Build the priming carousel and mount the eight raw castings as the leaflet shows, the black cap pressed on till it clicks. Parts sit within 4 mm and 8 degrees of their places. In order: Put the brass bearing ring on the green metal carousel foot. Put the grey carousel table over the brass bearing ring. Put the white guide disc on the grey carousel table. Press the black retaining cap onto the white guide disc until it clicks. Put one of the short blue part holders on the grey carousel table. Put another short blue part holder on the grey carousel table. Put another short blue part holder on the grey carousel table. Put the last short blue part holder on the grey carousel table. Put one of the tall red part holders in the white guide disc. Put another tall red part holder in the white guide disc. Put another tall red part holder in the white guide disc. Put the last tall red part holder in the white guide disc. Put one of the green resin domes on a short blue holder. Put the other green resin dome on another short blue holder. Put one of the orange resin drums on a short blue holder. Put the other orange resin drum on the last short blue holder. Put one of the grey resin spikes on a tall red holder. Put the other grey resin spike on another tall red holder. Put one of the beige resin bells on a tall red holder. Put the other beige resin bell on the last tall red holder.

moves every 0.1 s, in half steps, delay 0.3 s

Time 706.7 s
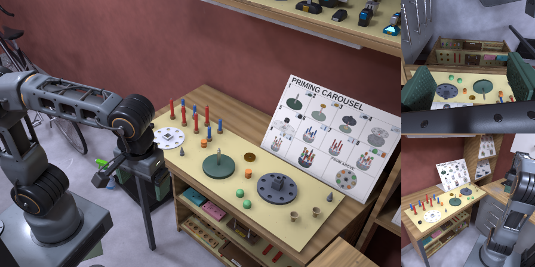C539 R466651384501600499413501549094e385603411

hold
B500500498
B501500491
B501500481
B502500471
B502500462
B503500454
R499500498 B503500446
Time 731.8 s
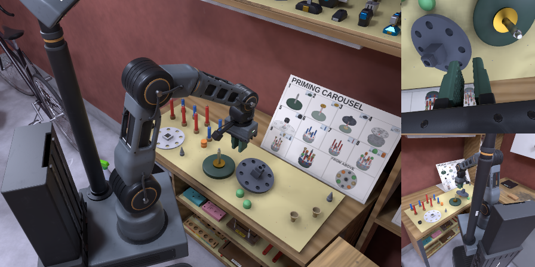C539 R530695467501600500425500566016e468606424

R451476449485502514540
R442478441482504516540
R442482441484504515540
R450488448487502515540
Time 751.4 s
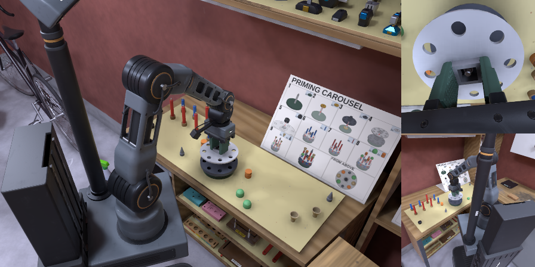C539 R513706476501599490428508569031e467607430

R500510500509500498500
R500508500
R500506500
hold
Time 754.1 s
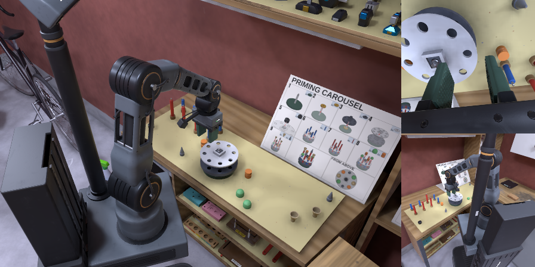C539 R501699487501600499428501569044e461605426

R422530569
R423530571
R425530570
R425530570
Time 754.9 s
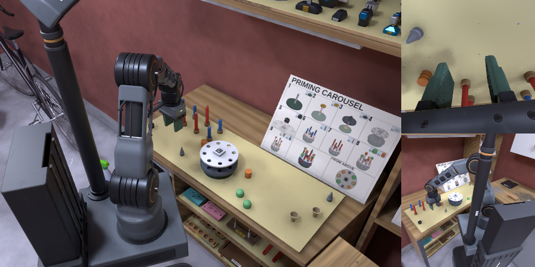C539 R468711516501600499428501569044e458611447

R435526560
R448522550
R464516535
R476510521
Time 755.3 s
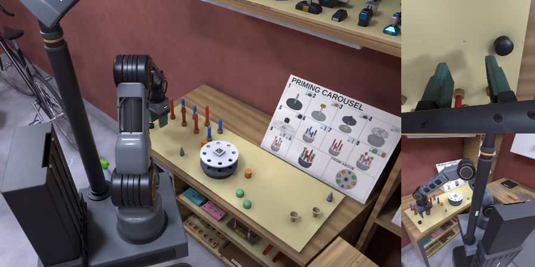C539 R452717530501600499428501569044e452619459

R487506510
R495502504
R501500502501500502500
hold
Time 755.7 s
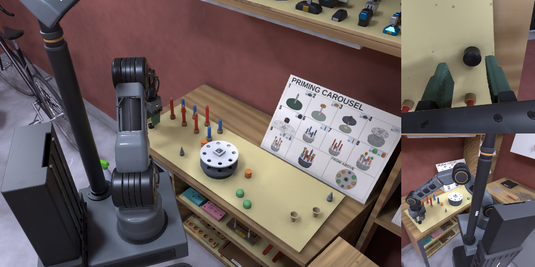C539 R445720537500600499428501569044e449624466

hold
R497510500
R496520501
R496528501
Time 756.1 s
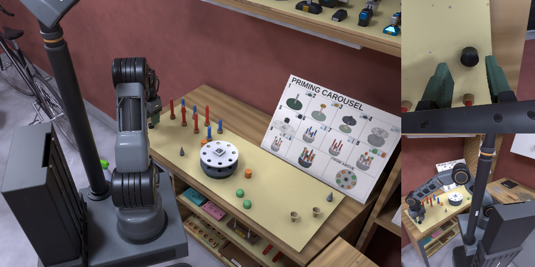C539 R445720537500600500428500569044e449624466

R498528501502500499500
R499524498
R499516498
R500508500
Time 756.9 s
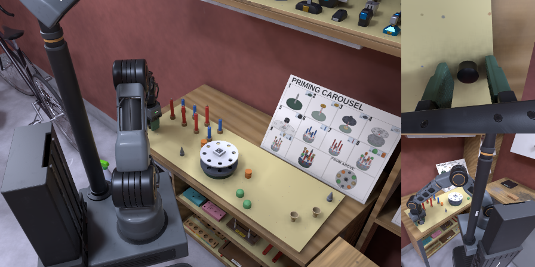C539 R444727537500600500428500569044e448627469

R500500500
hold
hold
hold
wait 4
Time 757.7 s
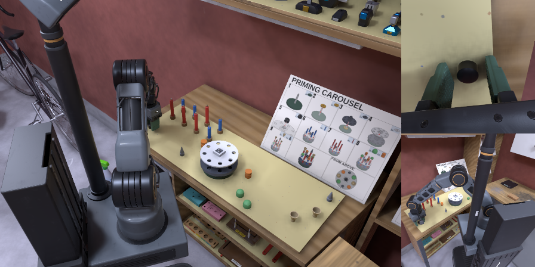C539 R444727537500600500428500569042e448627469

hold
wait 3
R503488498
R510476493
R523468480
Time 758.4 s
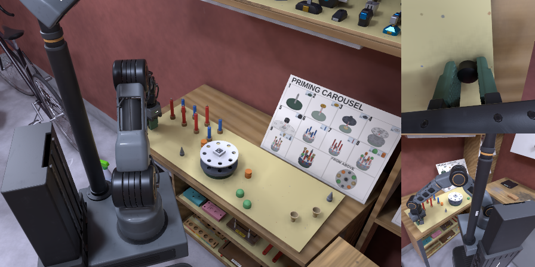C539 R444727537500600500428500569025e448627469

R537466466
R554464452
R565466440
R570470434
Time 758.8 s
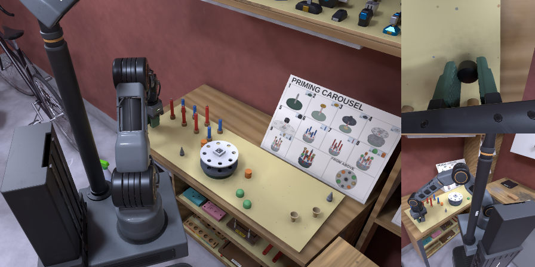C539 R447722535500600500428500569025e449624466

R572474433
R575476433
R575476433
R575478433
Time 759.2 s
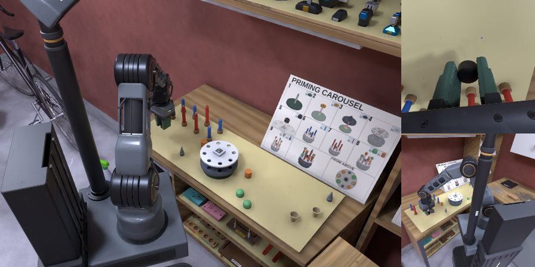C539 R461715522500600501428499569025e454616455

R573476431
R575476433
R573476434
R575476433
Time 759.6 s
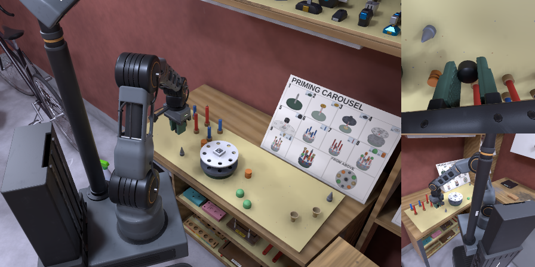C539 R477710508500600501428500569025e459610444

R575476433500500500500
R575476433
R573478434
R565480440
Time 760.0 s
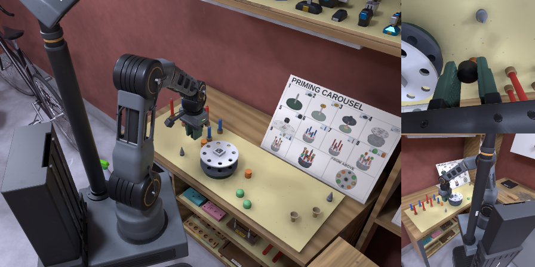C539 R493705494500600501428500569025e461607433

R557482449
R545486463
R532490473
R518494484
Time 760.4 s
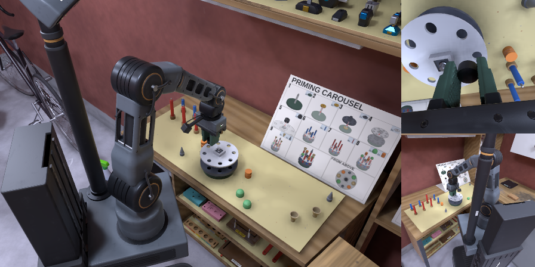C539 R507701481500600501428499569025e462605426

hold
hold
hold
R500502500
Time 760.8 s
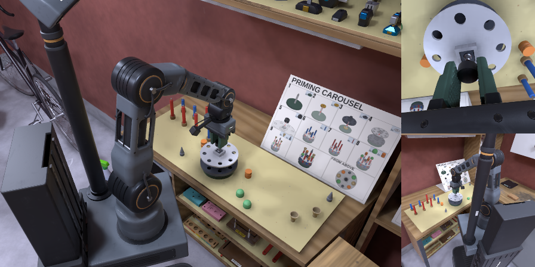C539 R513699476500600500428500569025e462605424

R500506500
R500510500
R501510502
R501510502
R501510502
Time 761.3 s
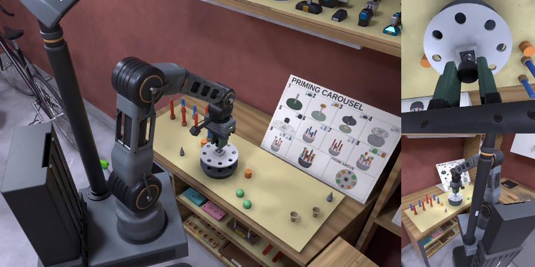C539 R513699476500600500428500569025e463605424

R500512500
R500510500
R500510500
R500510500
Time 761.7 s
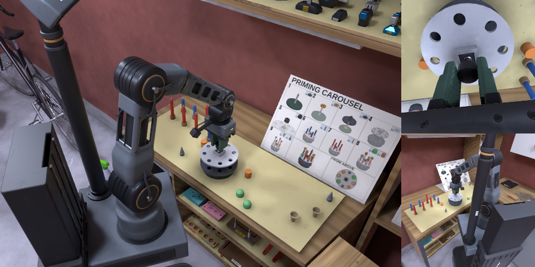C539 R513702477500600500428500569025e464605425

R502510499
R502510499
R500510500
R500510500
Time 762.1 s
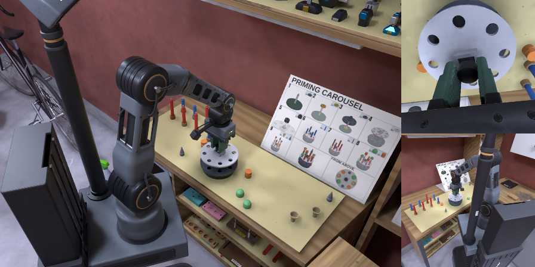C539 R513704477500600500428500569025e465606426

R500510500
R500516500
R500516500
hold
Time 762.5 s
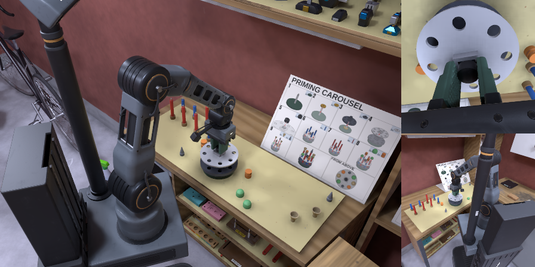C539 R513706476501600500428500569025e465606427

hold
R500506500
R499498498
hold
R499496498
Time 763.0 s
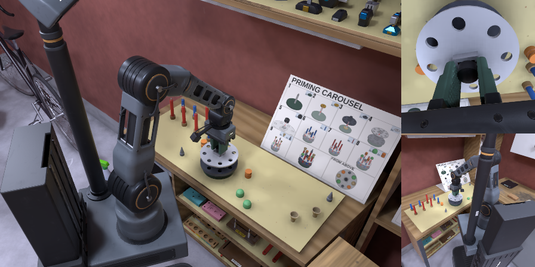C539 R513706477501600500428500569025e466606427

hold
hold
R500498500500500500510
R500500500
hold
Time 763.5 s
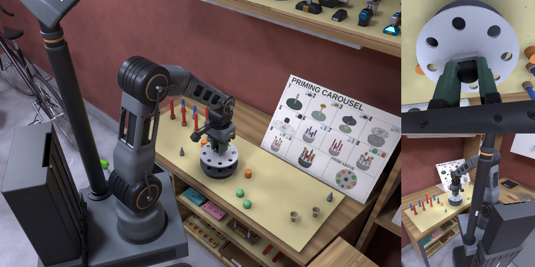C539 R513706477501600500428500569025e465606427

hold
hold
hold
hold
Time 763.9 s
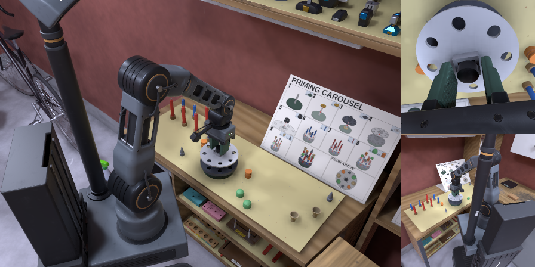C539 R513706477501600500428500569035e465606427

R500486500
R500468503
R497452515500498500500
R494448532500494500497
R489460558500490500500
R483478581500486503500
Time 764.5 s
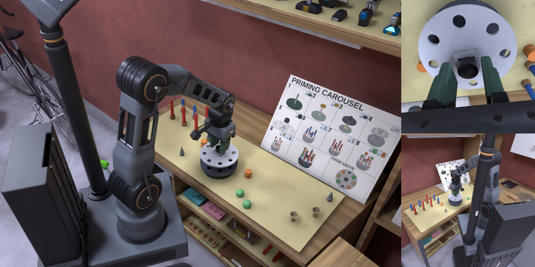C539 R513703477501600500428500569035e464605426

R480498593500484503500
R482512595500482500500
R482522595502482499500
R484528591503484500500
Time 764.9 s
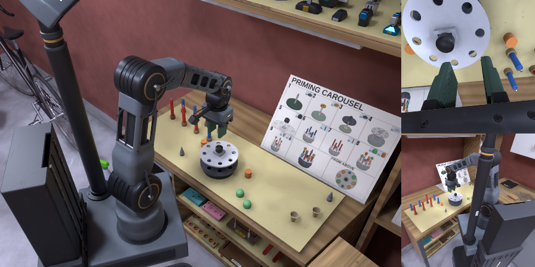C539 R511694488500600500423500564035e464606429

R486536571501488502500
R490540550501492502500
R495536526
R498528511502498499500
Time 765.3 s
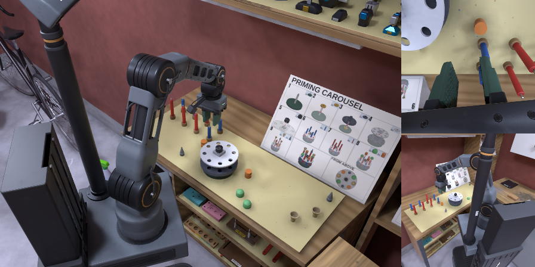C539 R507698508500600500416500554032e468611442

R500516503
R500506500
hold
hold
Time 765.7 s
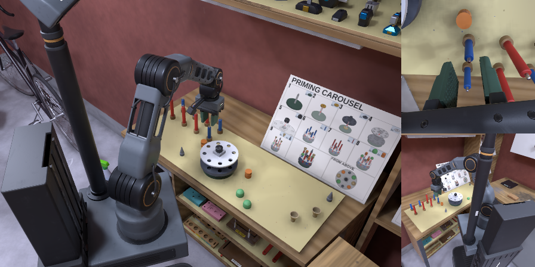C539 R505705515500600500414500551032e471615449

R500508500
R500518500
R500528500
R500532500
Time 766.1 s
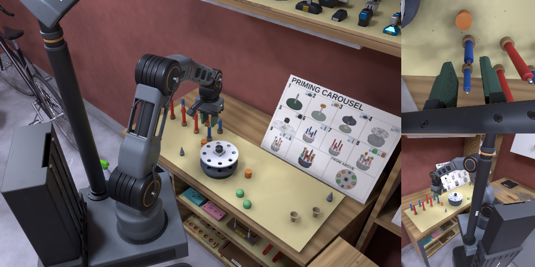C539 R505706515500600500414500550032e471615449

R500530500
R500524500
R500518500
R500512500
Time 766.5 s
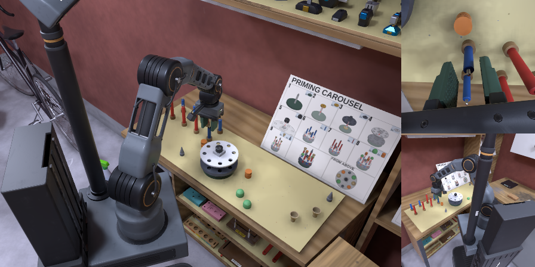C539 R505712515500600500414500550032e472617451

R500506500
hold
hold
R500500500500500500469
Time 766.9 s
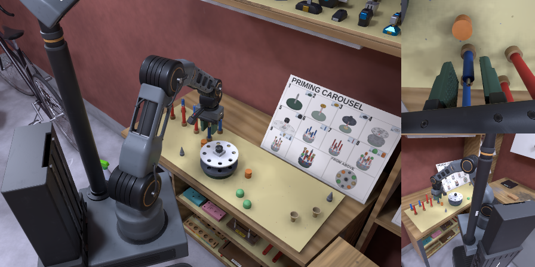C539 R505716515500600500414500550032e473618453

hold
hold
hold
hold
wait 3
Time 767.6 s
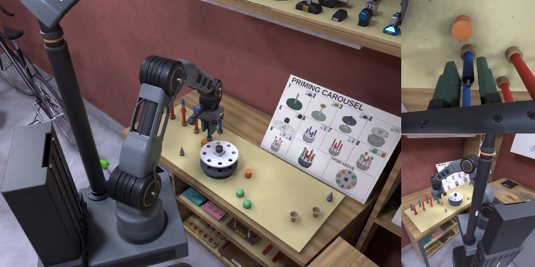C539 R505716515500600500414500550020e473618453

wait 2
R500486500
R500472500
R500452497
R503440490
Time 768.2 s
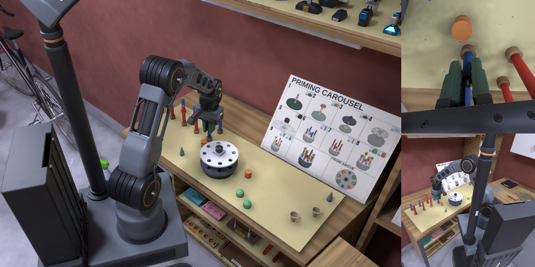C539 R505716515500600500414500550013e473618453

R505428471500496500500
R508424448500492500500
R510432427498490501500
R513446415498490501500
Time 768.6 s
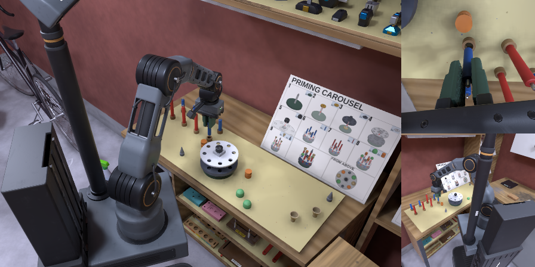C539 R505707514500600500414500550013e471615449

R514458406498488501500
R513466402500488500500
R515468401500486500500
R515470401498486501500
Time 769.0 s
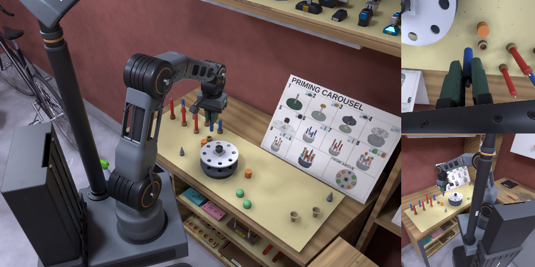C539 R508693501500600500411500545013e466608435

R515480401498486501500
R516494405499488498500
R511522426499490498500
R506548452
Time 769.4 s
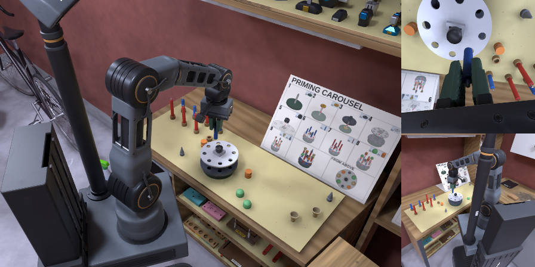C539 R511685480500600501407499536013e459604421

R503554478
R501542492498498501500
R500522497
R502510499500500500500
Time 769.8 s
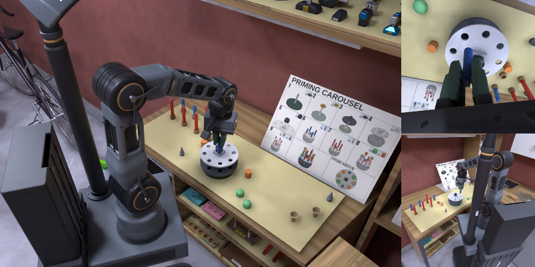C539 R513689464500600501404500529013e454603415

hold
R500500500
hold
hold
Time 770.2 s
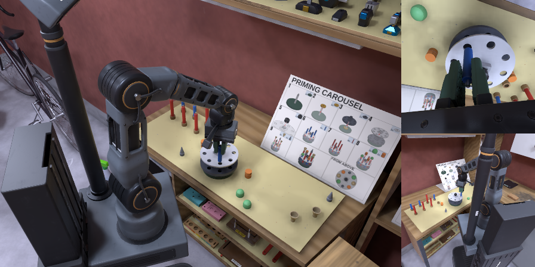C539 R514695463500600500404500528013e456603416

R500500500
R500504500500500497500
R502510499
R502512499500500497500
R500512497
R500510500
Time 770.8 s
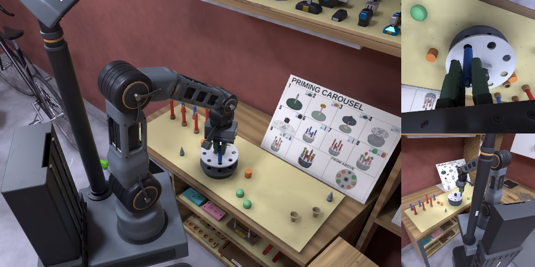C539 R514696463501600500404501529013e456603416

R500510500
R500512500
R500512500
R500512500
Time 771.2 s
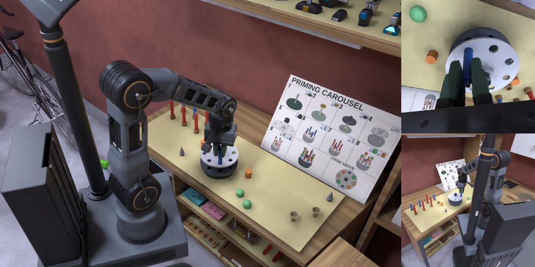C539 R514698463502600500404501529013e457604417

R500512500
R500512500
R500510500
R500510500
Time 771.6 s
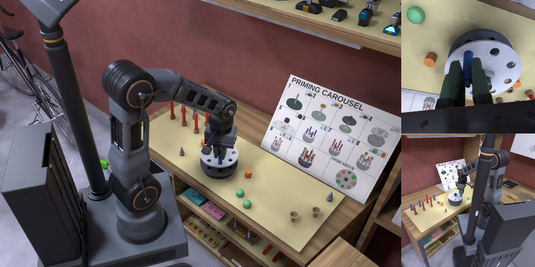C539 R514701463502600500404501529013e458604418

R500512500
R500512500
R502512499
R502510499
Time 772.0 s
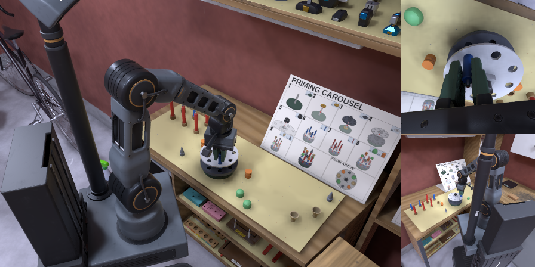C539 R514703463502600500404501529013e459604419

R500510500
R500512500
R500512500
R500512500
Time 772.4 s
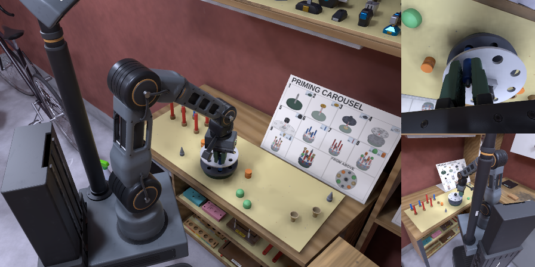C539 R514706463502600500404501529013e461604420

R499512498
hold
R500502500
hold
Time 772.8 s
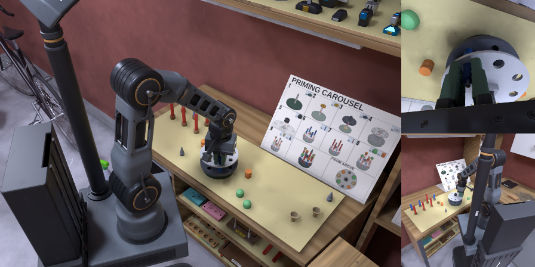C539 R514708463501600500404501529013e462604421

hold
R500500500500500500510
hold
hold
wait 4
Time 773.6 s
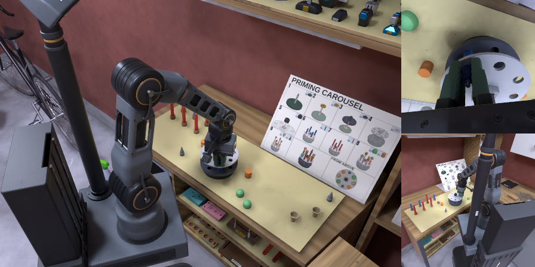C539 R514709463502600500404501529013e463605422

hold
R500484500
R501466502
R501446504
R502438516500500500510
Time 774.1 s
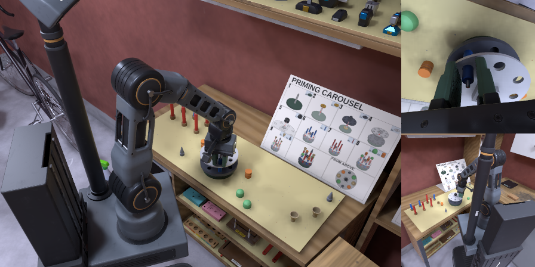C539 R514709463502600500404501529023e463605422

R504446548500498500500
R504464578498496501500
R506490596498494501500
R506510601501494502500
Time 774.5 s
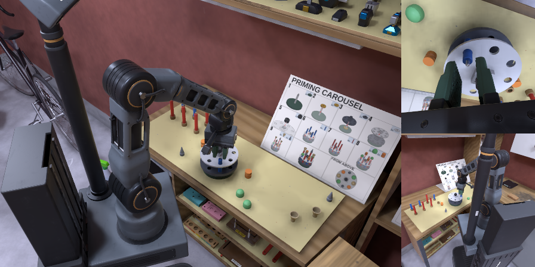C539 R514699464502600500404502529023e458604418

R506522601501496502500
R506526601501496502500
R506526601500496500500
R505526599502496499500
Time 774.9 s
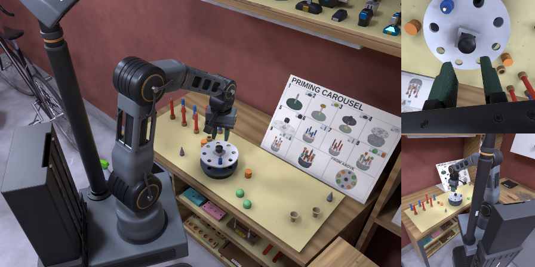C539 R515695483501600500403501525033e464606427

R504526600503494500500
R505526599501494502500
R506524586
R505520569500498500500
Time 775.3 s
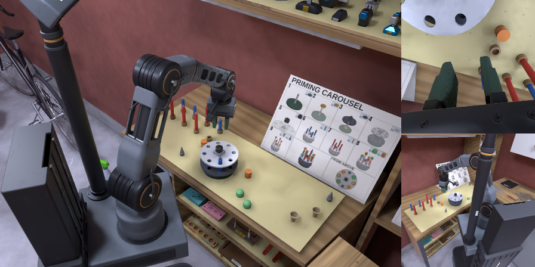C539 R516700504501600499403501523033e472612442

R502512549503498500500
R503508533503498500500
R502506516
hold
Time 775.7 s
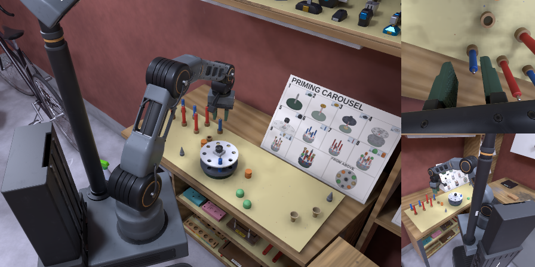C539 R516705522500600499402500520033e477621456

R500500500
hold
R500500500
R500508500
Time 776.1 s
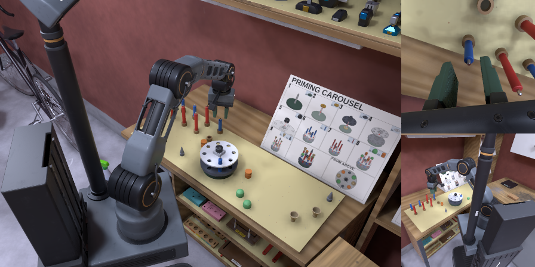C539 R516706527500600500402500519033e478624459

R500518500
R500526500
R500532500
R500530500
R500526500
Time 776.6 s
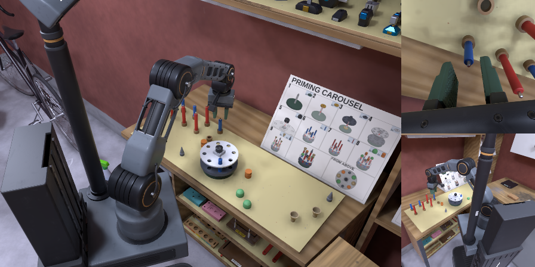C539 R516708527500600500402500519033e478624459

R500518500
R499512498
R499506498
R500502500
